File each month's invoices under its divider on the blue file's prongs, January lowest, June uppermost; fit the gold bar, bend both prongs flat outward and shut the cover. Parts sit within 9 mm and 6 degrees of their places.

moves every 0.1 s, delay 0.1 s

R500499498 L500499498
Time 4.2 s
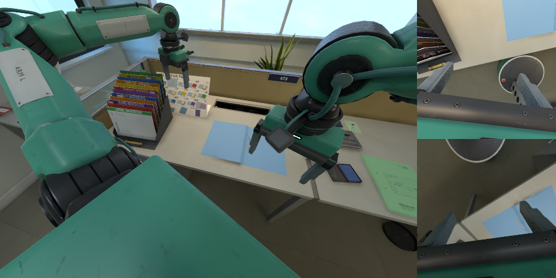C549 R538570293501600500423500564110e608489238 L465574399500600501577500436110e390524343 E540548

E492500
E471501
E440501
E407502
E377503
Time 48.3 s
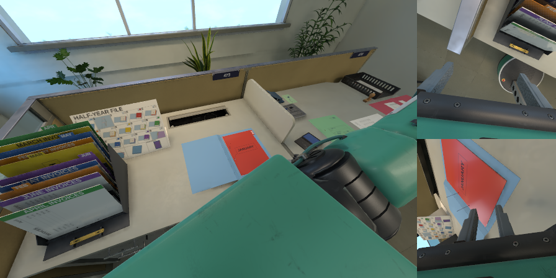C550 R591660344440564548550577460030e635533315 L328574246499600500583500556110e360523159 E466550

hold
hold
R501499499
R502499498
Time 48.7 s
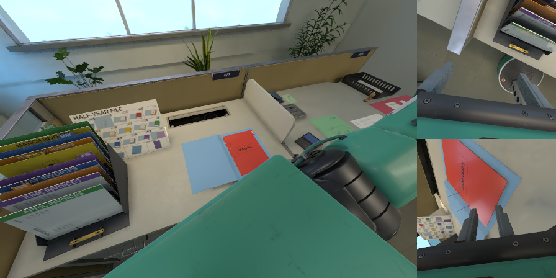C550 R591661344440564548550577460030e634534315 L328573246499600500583501556110e360523158 E466550

hold
hold
hold
R482492509505493500500
R462484519509486500500
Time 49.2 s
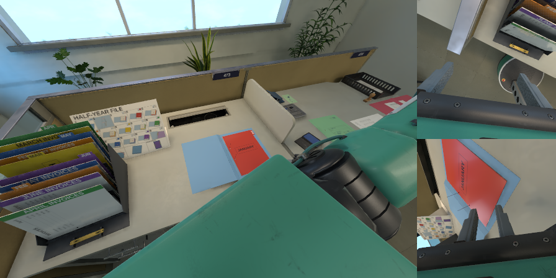C550 R591660344440564548550577461030e635533315 L328573246499600500583500556110e360523158 E466550

R453480524511484500500
R453480524511484501500
R454481523510483501500
R454481522510483501500
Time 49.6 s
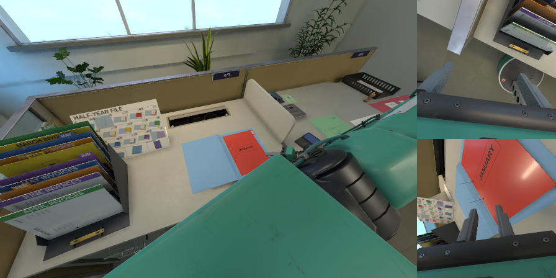C550 R572653354429557542556581486030e635534315 L328574246499600500583500556110e360523158 E466550

R454481523511484500500
R454481523511484500500
R454481522511484501500
R455481522511483501500
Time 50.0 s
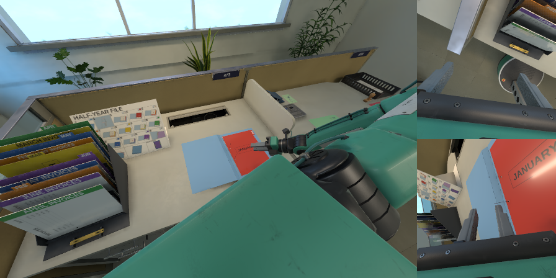C550 R552645364420551532557581512030e634538318 L328573246499600500583500556110e360523158 E466550

R455481522511484500500
R455481522511484500500
R455481522511484501500
R455481522511483501500
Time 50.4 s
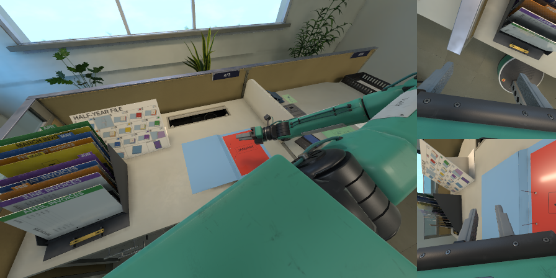C550 R530636374413546518549577541030e632547325 L328574246499600500583500556110e360523158 E466550

R455481522511483501500
R456481522511484500500
R456482522511484500500
R456482521511484500500
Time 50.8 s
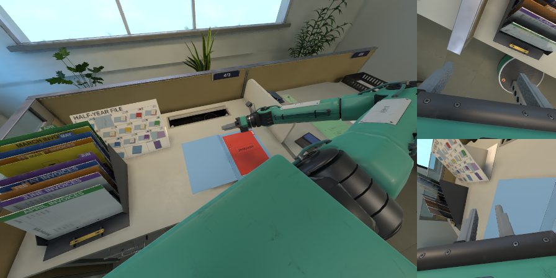C550 R514630383410544505538570561030e627565331 L328573246499600500583500556110e360523158 E466550

R456483520510484500500
R456483518510485500500
R456483515510485500500
R456483510510486500500
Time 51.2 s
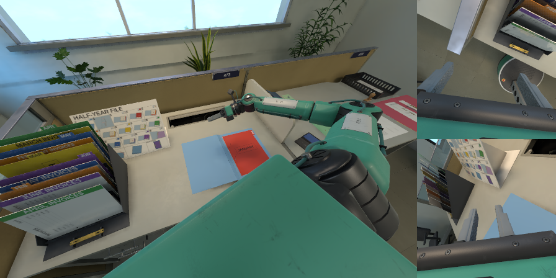C550 R495623391411545491522560577030e614583341 L328573246499600500583501556110e360523158 E466550

R456484506510486500500
R457485501509487500479
R457486497508488501500
R457486494508489501500
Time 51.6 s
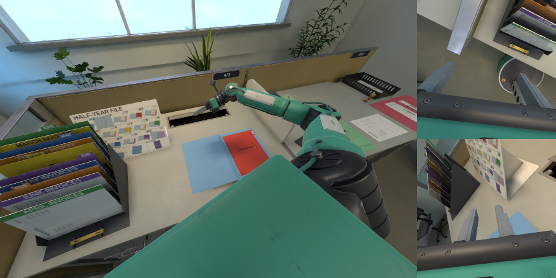C550 R477616393414547479505549587015e597591350 L328574246499600500583500556110e360523158 E466550

R456487489507489500500
R456486485507490500500
R457487480506491500500e463500515
R458488476506492500500
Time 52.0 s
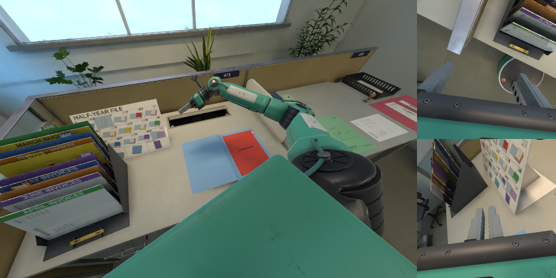C550 R458611389418549471491540591008e581593357 L328574245499600500583500556110e361524157 E466550

R458489472505492500500
R457490468505493501500
R457490466505493501500
R457489465504493500500
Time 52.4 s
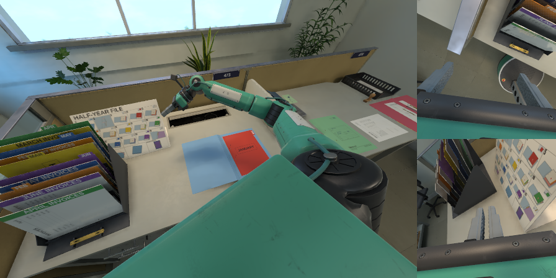C550 R440607377421551466481533593008e567593361 L328574245499600500583500556110e361524157 E466550

R457489464504493500500
R457490464504494500500
R458489464505494500500
R458489464505493501500
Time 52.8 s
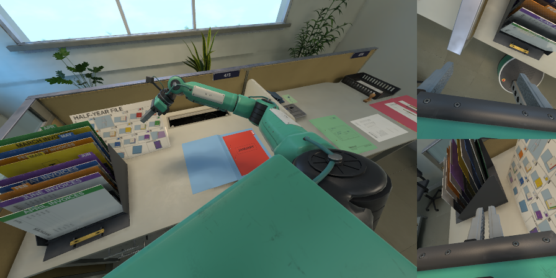C550 R419603360426554461471526592008e549592364 L328574245499600500583500556110e361524157 E466550

R458491465504493501500
R459496467503495500500
R462510472503497500500
R468523479502498500500
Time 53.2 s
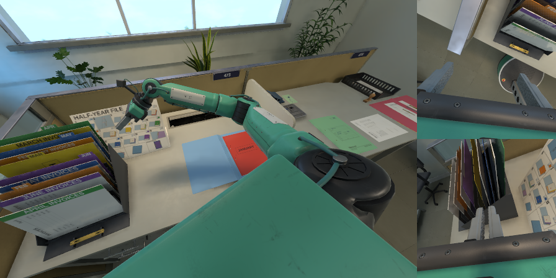C550 R403601348429556458464522591008e531591362 L328574245499600500583500556110e361524157 E466550

R482520488
R495507496
hold
hold
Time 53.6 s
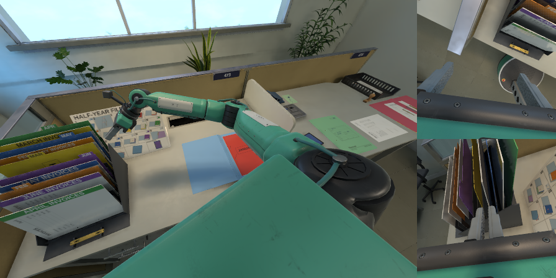C550 R396608344429557458463521590008e527593360 L328574246499600500583500556110e361524157 E466550

hold
hold
hold
R501499500
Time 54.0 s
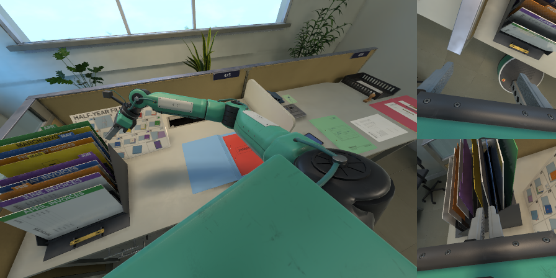C550 R396608344429557458463521590008e527593361 L328574245499600500583500556110e361524157 E466550

hold
hold
hold
R492502495500500501500
R483506490
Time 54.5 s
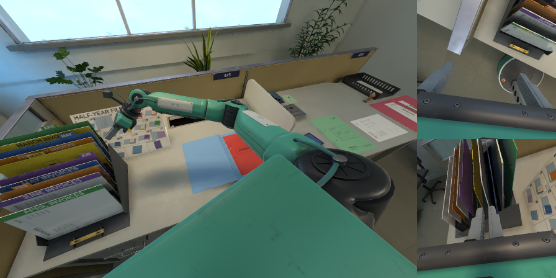C550 R395608344429556458463521590008e525593360 L328574245499600500583500556110e361524157 E466550

R479508488
R481507490500501500500
R482505490
R484505491
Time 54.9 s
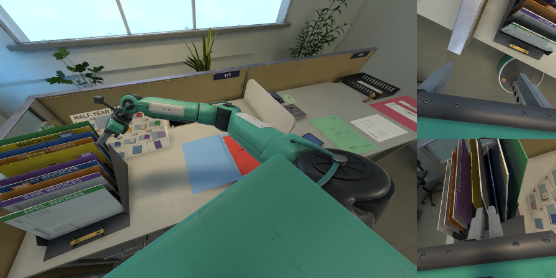C550 R386612339429556458463521591008e517594357 L328574246499600500583500556110e361524158 E466550

R490502494
hold
R502499500
R503499500500500500492
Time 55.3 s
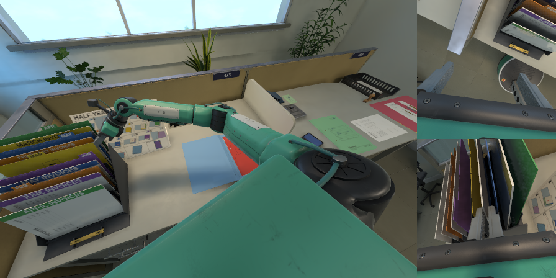C550 R383613338429556458463521591006e515595356 L328574246499600500583500556110e361524158 E466550

R502499500
hold
hold
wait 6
R500476504
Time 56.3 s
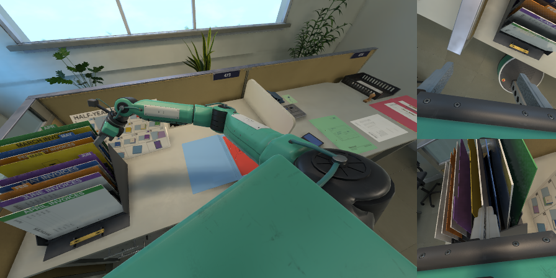C550 R383613338429556458463521591001e515595356 L328574246499600500583500556110e361524158 E466550

R498453509
R497439511
R499444511
R508450513500500501500
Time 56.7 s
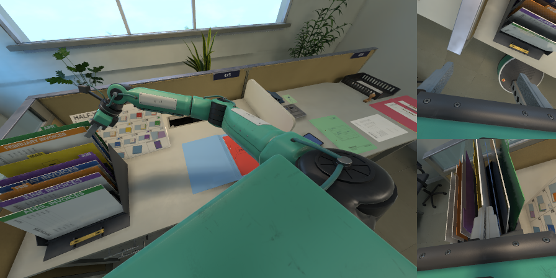C550 R382595341429557458463521591001e511583359 L328574245499600500583500556110e361524157 E466550

R519461516
R535476520
R548486522
R554493523
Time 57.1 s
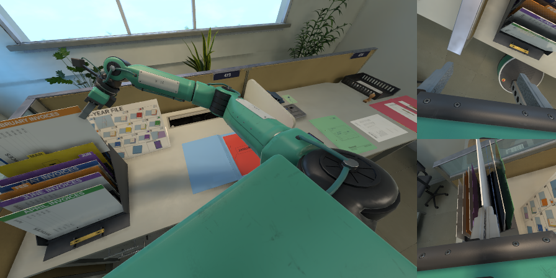C550 R392581349429556458463521591001e522579364 L329574246499600500583500556110e361524158 E466550

R555493523
R554494522
R554494522
R555494522
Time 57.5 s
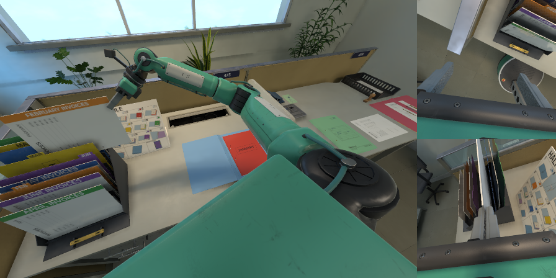C550 R414578358429556458463521591001e542580367 L328574245499600500583500556110e361524157 E466550

R555494523
R555495523
R554494523e543498497
R554494523500500501500e542495496
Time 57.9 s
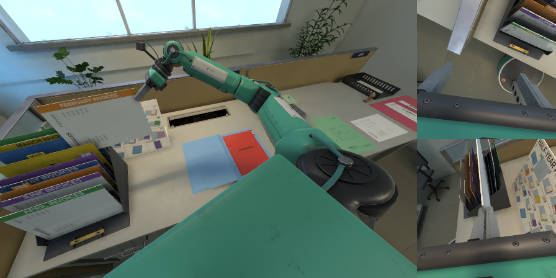C550 R436576368429556458463521591001e561579367 L328574245499600500583500556110e361524157 E466550

R555495522
R554497518498502501500
R552501513496504502500
R548509503492508504500
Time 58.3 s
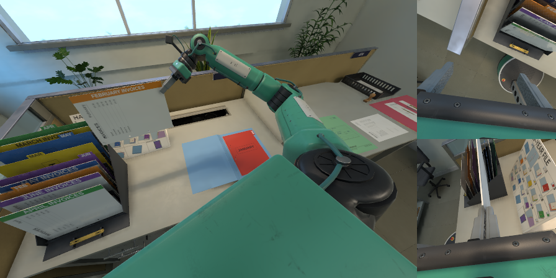C550 R458574376427555459465522591001e580578362 L328573245499600500583500556110e361524157 E466550

R546516494489511505500
R545520488488513505500
R545520487487513506500
R545521487487513506500
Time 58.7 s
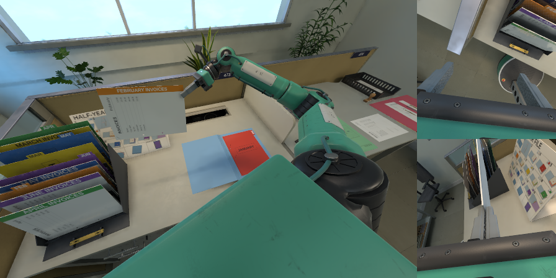C550 R476581374417544464478533592001e605579349 L328573245499600500583500556110e360524157 E466550

R545522488487514506500
R544522487487514505500
R544522487487513505500
R544522486487512506500
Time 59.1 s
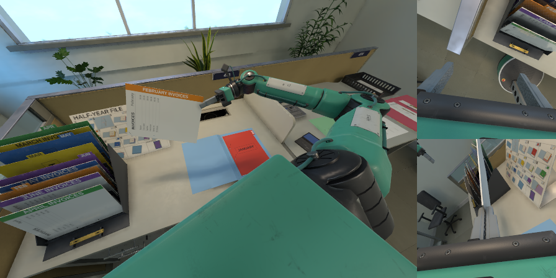C550 R495591369408530475493549587001e626563332 L328573246499600500583500556110e360523158 E466550

R545522487486513505500e519443474
R545522488486514505500
R545520488487514506500
R545522488487513506500
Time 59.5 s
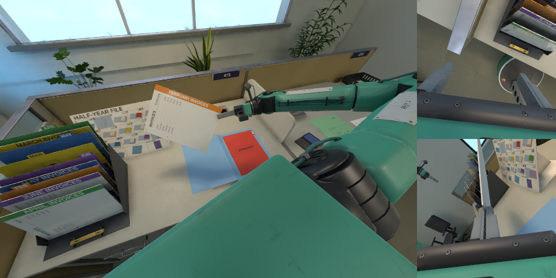C550 R513601364402519490505565576001e633542322 L328574246499600500583500556110e360523158 E466550

R545521488488513505500
R545522488487513505500
R545522487487513506500
R545523488487513506500
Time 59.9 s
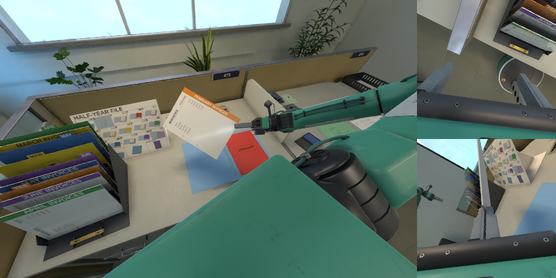C550 R532610359401511507513579560001e634535316 L328574246499600500583500556110e360523158 E466550

R545523488487514506500
R545523488487514506500
R545523487487513506500
R545523487487513506500
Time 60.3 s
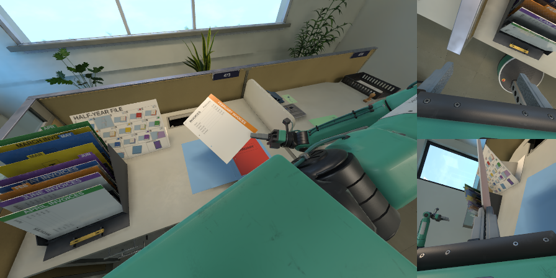C550 R551620355404505527516590541001e634533316 L328574246499600500583500556110e360523158 E466550

R545523488487513506500
R546524488487513506500
R546524488487513507500
R545524487487513507500
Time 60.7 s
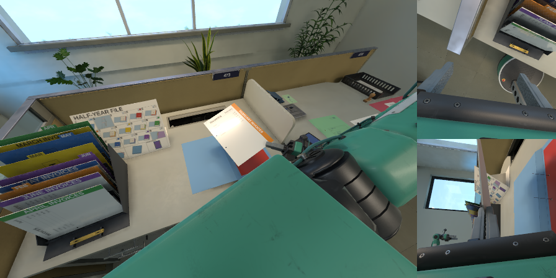C550 R571630350411505544515597520001e634538318 L328574246499600500583500556110e360523158 E466550

R544525488488513506500
R538527492489512506500
R527530498490510505500
R507535509494506504500
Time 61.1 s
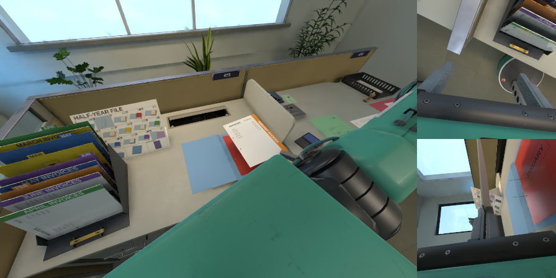C550 R590643347421507561509600499001e633547322 L328574246499600500583500556110e360523158 E466550

R490538518497502502500
R487525515
R494509505
hold
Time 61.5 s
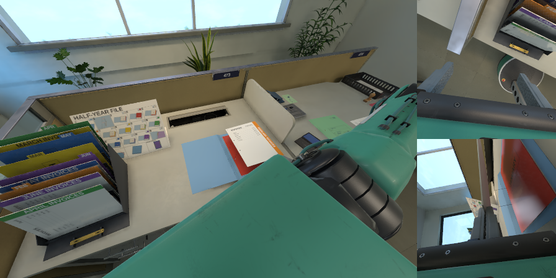C550 R587653352422508562508600496001e632557324 L328574246499600500583501556110e360523158 E466550

R499498498501500501500
hold
hold
R500499500
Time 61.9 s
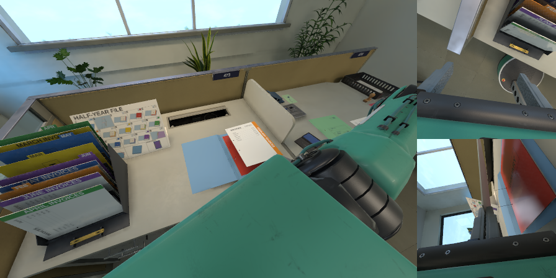C550 R587653352422508562507600496001e632557325 L328574246499600500583500556110e360523158 E466550

hold
R500499499
R499499499
hold
hold
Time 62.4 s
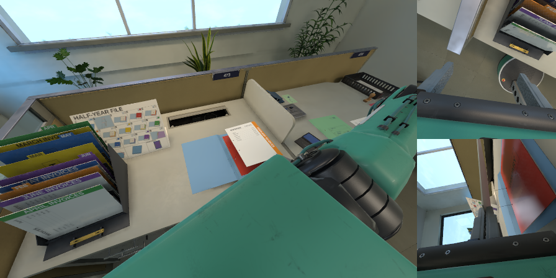C550 R586653352422508562507600496001e632557325 L328574246499600500583500556110e360523158 E466550

hold
R494504497
R489508496502500500500
R491510497
R497510498
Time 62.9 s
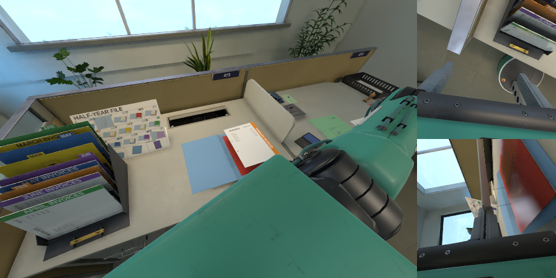C550 R583656351422507562507600498001e631561326 L328574246499600500583500556110e360523158 E466550

R500510499
R500511499
R501510499
R500509499499500501500
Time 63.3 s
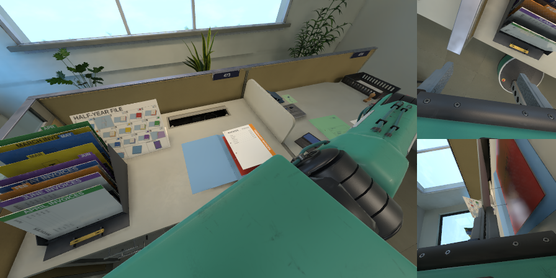C550 R583661351422507562507600498001e630566327 L328574246499600500583500556110e360523158 E466550

R499506498493501500500
R498502497487503499500
R499498497489502500500
R500498497495501500529
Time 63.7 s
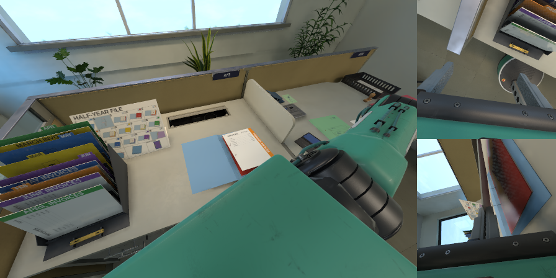C550 R583663351424516563508598484001e631563326 L328574246499600500583500556110e360523158 E466550

R500499499
hold
hold
R500500499500500499500
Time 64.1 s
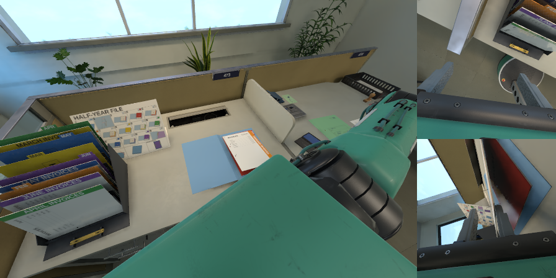C550 R582663351424517563508598483030e631562326 L328574246499600500583500556110e360523158 E466550

R500504499497499494500
R500508499493499488500
R500510500491499485500
R500510500491498484500
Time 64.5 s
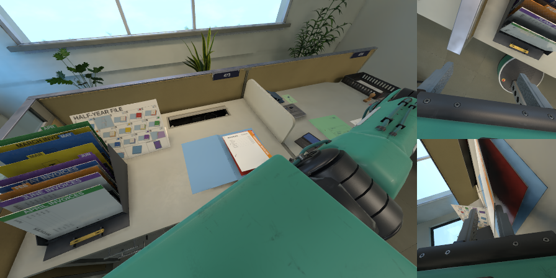C550 R582665351426529561519595477030e632557325 L328574246499600500583501556110e360523158 E466550

R500510499490498484500
R501509498490499484500
R501509498491499484500
R503508497491499485500
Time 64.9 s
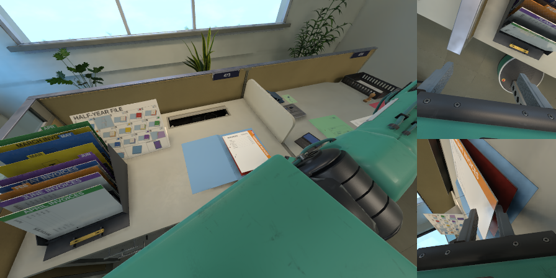C550 R582670351435554553540584465030e633548323 L328574246499600500583500556110e360523158 E466550

R510504491494499491500
R518496485e502489494
R521478483e503475488
R518462485
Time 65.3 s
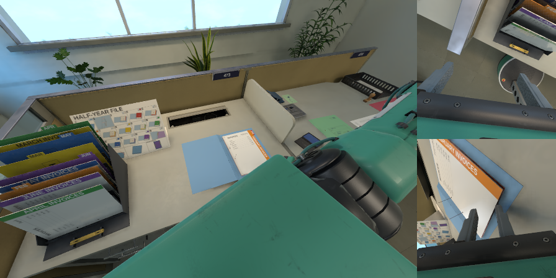C550 R588668346441564549549577460030e634541319 L328573246499600500583501556110e360523158 E466550

R511470490
R503488496
hold
hold
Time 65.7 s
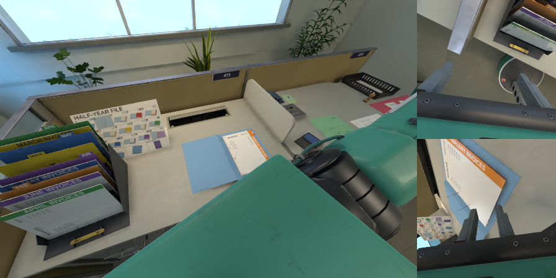C550 R591660344441564549550577460030e634534317 L328574246499600500583500556110e360523159 E466550

hold
R501499499
hold
R502499499
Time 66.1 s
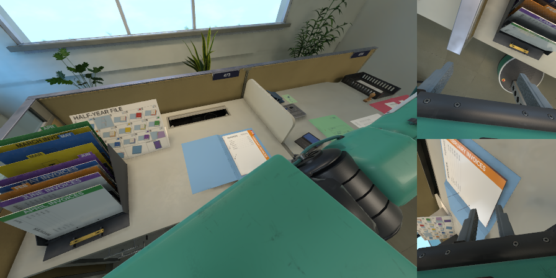C550 R591661343440564549549577460030e634534317 L328573246499600500583500556110e360523158 E466550

hold
hold
hold
R481493507504493500500
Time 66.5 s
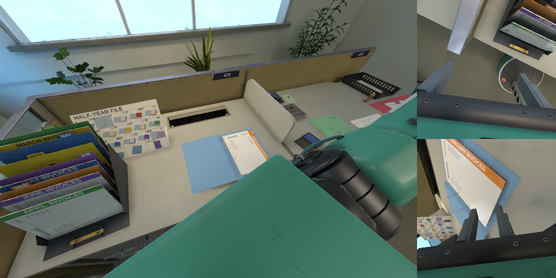C550 R591661343440564549549577460030e634534317 L328574246499600500583500556110e360523158 E466550

R463486515509486500500
R454483519511483500500
R455483519511483500500
R455483519511483500500
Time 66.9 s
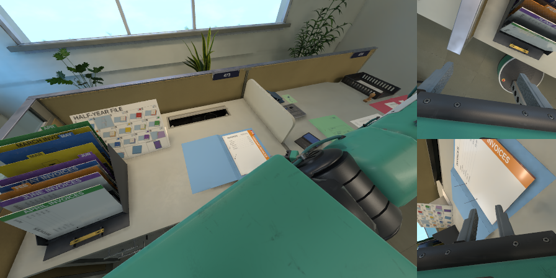C550 R574655351431558543556581482030e634534316 L328574246499600500583500556110e360523158 E466550

R455483518511483501500
R456484518511484501500
R455484518511484501500
R455483518511483500500
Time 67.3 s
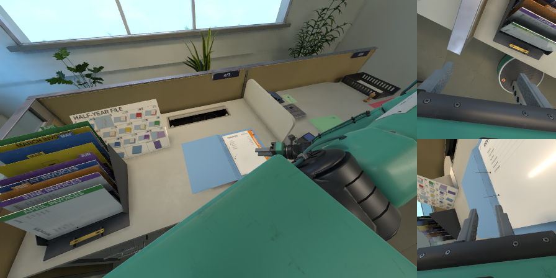C550 R558649358422552535557582506030e634537318 L328574246499600500583500556110e360523158 E466550

R456483518511483500500
R456484518511484500500
R456484518511484501500
R457484518511484501500
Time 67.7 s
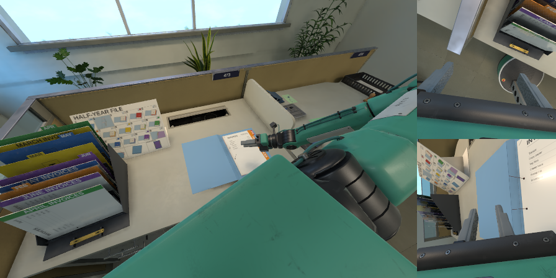C550 R539642365415548523553579532030e633544323 L328574246499600500583500556110e360523158 E466550

R457484518511483500500
R457484517511483500500
R457484517511484501500
R457484517511484501500
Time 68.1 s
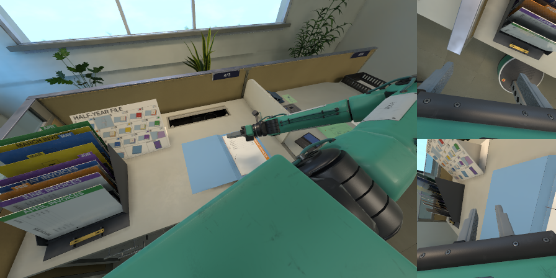C550 R520636373411545509541572556030e630556328 L328574246499600500583500556110e360523158 E466550

R457484517511483500500
R458485516511484500500
R458485513511484500500
R458486508510485500500
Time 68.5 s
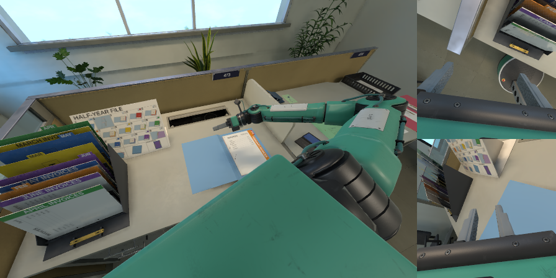C550 R502629380410544494525562575030e622575335 L328573246499600500583500556110e360523158 E466550

R458487504510486500500
R458488500509487500500
R459488496509487500479
R459489490508488500500
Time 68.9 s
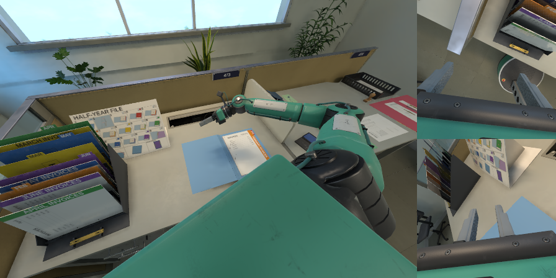C550 R484624382413546482509551586029e609586344 L328574246499600500583500556110e360523158 E466550

R459489486508489500500
R460490481507489500500
R460490478506490500500
R460492473506491500500
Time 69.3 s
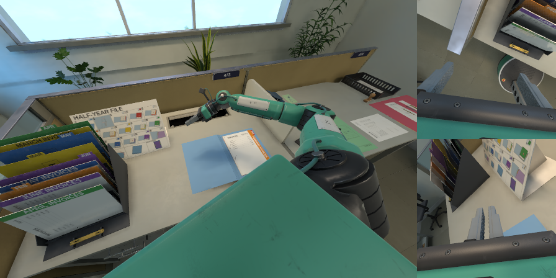C550 R467620376417548473494541591008e595591351 L328574246499600500583500556110e360523158 E466550

R460492469506492500500
R461493463505492500500e468504513
R461493460504493501500e467503513
R461494459504493501500e465505511
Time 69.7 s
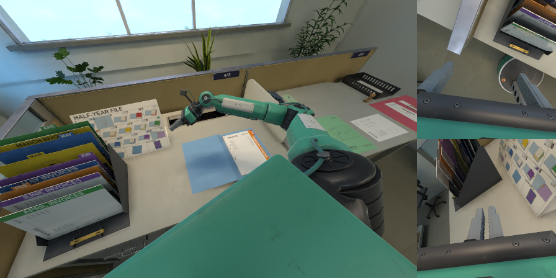C550 R450618362421551467483534593008e582594357 L328574246499600500583500556110e361524158 E466550

R462495459505494500500
R462494458505494500500
R461494457504493500500
R461494457504493500500
